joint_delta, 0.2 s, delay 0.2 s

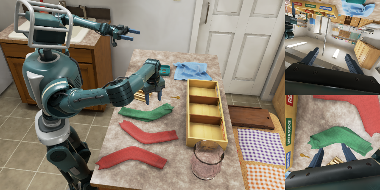R joints 128 44 -126 101 -68 77 132, 474 -233 88, 6 -1 -100, -100 -8 -6, 58. L joints 137 68 -137 115 -121 -11 -137, 535 190 250, 69 -73 -1, 73 69 1, 85. Torso joints 473. Base. Camera 37 -1117 900, 31 72 -62, 92 -38 1

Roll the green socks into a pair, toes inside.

R542564496619514526583500 L499500500500500500500500 B500500500
